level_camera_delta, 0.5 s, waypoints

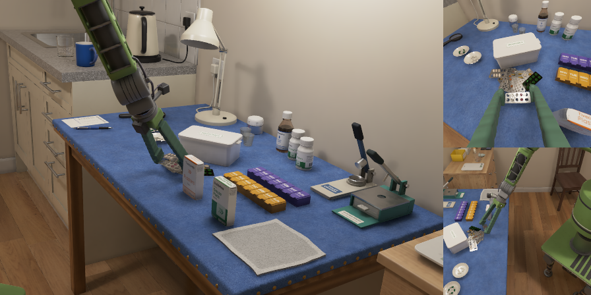R -112 544 1394, 28 79 55, 89 0 -46, 75. Camera 596, 2 34 94, 100 -6 0

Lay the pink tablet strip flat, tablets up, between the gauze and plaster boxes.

R460498437496517503495
